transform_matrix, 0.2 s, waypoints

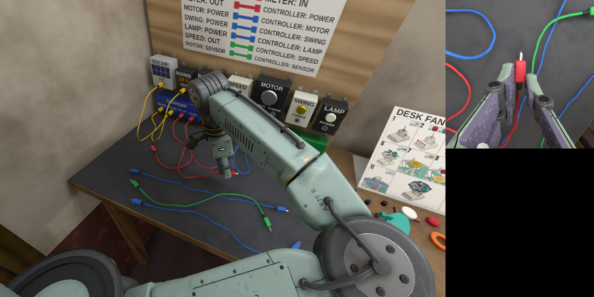R 621 -57 90, 8 -23 -97, -87 -49 5, 12. Base. Camera 252 -152 523, 70 22 -68, 36 -93 8
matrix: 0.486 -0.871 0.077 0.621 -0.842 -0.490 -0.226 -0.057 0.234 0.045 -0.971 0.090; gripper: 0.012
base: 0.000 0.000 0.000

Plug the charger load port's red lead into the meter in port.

matrix: 0.689 -0.711 0.142 0.634 -0.687 -0.702 -0.188 0.005 0.234 0.031 -0.972 0.099; gripper: 0.000
